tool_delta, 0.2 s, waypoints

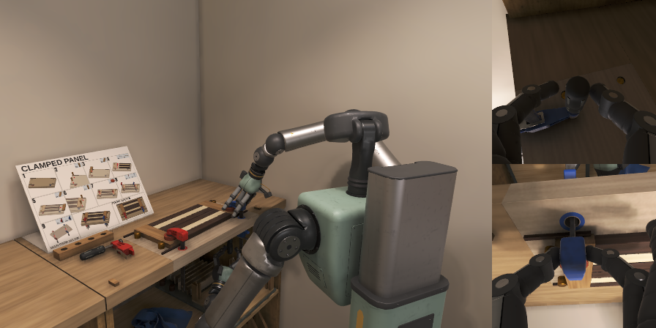R -10 498 1307, -34 91 25, -58 0 -81, 18, tips 0 -20 144, 23 78 146, 0 16 145, -23 89 140. L -58 712 1339, 23 -56 79, -96 0 28, 31, tips 0 25 145, 23 -102 130, 0 -23 146, -23 -100 131. Base. Camera 1413, 0 24 97, 100 -1 0

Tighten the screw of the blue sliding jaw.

R500499503500500500485t500524489i500501499m500466482r500501500 L501503502536500476501t500501500i500500500r500498499 B500500500
